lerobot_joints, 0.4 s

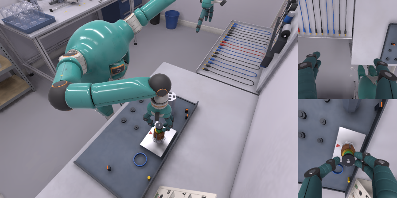R joints 126 70 -87 86 -72 92 -158, 565 -240 130, 1 0 -100, 94 35 1, 33, tips 0 -26 146, 12 24 146, -12 25 146. L joints 146 84 -87 81 -66 115 -58, 485 348 301, 0 0 -100, 0 -100 0, 126, tips 0 75 145, 12 -74 147, -12 -74 147. Torso joints 393. Base. Camera 748 -564 728, -38 54 -76, 83 55 -2
{"right_j1.pos": 126.4, "right_j2.pos": 69.8, "right_j3.pos": -87.1, "right_j4.pos": 85.6, "right_j5.pos": -71.9, "right_j6.pos": 92.0, "right_j7.pos": -157.6, "right_grip.pos": 27, "right_thumb_x.pos": 0.0, "right_thumb_y.pos": -26.1, "right_thumb_z.pos": 145.6, "right_index_x.pos": 11.5, "right_index_y.pos": 24.5, "right_index_z.pos": 146.4, "right_middle_x.pos": -11.5, "right_middle_y.pos": 24.5, "right_middle_z.pos": 146.5, "left_j1.pos": 145.9, "left_j2.pos": 84.0, "left_j3.pos": -87.4, "left_j4.pos": 81.1, "left_j5.pos": -65.8, "left_j6.pos": 115.4, "left_j7.pos": -57.8, "left_grip.pos": 100, "left_thumb_x.pos": 0.0, "left_thumb_y.pos": 75.1, "left_thumb_z.pos": 145.5, "left_index_x.pos": 11.5, "left_index_y.pos": -74.1, "left_index_z.pos": 146.5, "left_middle_x.pos": -11.5, "left_middle_y.pos": -74.1, "left_middle_z.pos": 146.5, "t1.pos": 392.5, "forward.pos": 0.0, "left.pos": 0.0, "turn_left.pos": 0.0}

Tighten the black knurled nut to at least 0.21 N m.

{"right_j1.pos": 126.4, "right_j2.pos": 69.7, "right_j3.pos": -87.1, "right_j4.pos": 85.5, "right_j5.pos": -71.9, "right_j6.pos": 92.1, "right_j7.pos": -157.5, "right_grip.pos": 8, "right_thumb_x.pos": 0.0, "right_thumb_y.pos": -13.9, "right_thumb_z.pos": 143.2, "right_index_x.pos": 11.5, "right_index_y.pos": 13.8, "right_index_z.pos": 144.9, "right_middle_x.pos": -11.5, "right_middle_y.pos": 15.2, "right_middle_z.pos": 144.7, "left_j1.pos": 145.8, "left_j2.pos": 83.9, "left_j3.pos": -87.4, "left_j4.pos": 81.1, "left_j5.pos": -65.8, "left_j6.pos": 115.4, "left_j7.pos": -57.8, "left_grip.pos": 100, "left_thumb_x.pos": 0.0, "left_thumb_y.pos": 75.1, "left_thumb_z.pos": 145.5, "left_index_x.pos": 11.5, "left_index_y.pos": -74.1, "left_index_z.pos": 146.5, "left_middle_x.pos": -11.5, "left_middle_y.pos": -74.1, "left_middle_z.pos": 146.5, "t1.pos": 392.5, "forward.pos": -0.1, "left.pos": -0.1, "turn_left.pos": 0.0}
